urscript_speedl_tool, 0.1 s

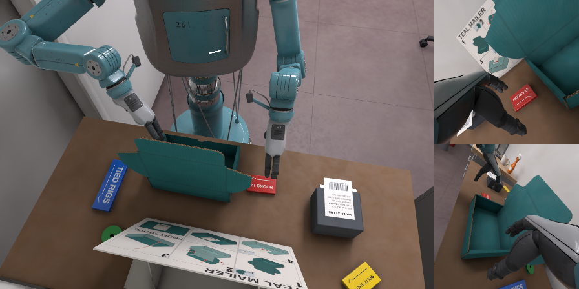R -212 716 494, 0 100 0, 67 0 -75, 88, tips 15 -4 125, 21 98 126, 4 100 125. L 131 783 434, 0 100 1, 8 -1 100, 88, tips 15 4 125, 21 -98 126, 4 -100 125. Base. Camera 878, -2 85 53, 100 3 0

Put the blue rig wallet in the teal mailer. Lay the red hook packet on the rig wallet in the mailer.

speedl(in_tool([-0.122, -0.132, 0.108, 0.00, -0.07, -0.98]), a=5) # right
rq_move(33) # right
set_thumb([0.000, -0.125, -0.022]) # right
set_index([0.000, 0.080, -0.014]) # right
set_middle([0.000, 0.030, -0.010]) # right
speedl(in_tool([0.028, -0.124, 0.074, 0.01, 0.00, 0.12]), a=5) # left
rq_move(17) # left
set_thumb([0.000, 0.000, 0.000]) # left
set_index([0.000, 0.000, 0.000]) # left
set_middle([0.000, 0.000, 0.000]) # left
set_base([0.000, 0.000, 0.00])
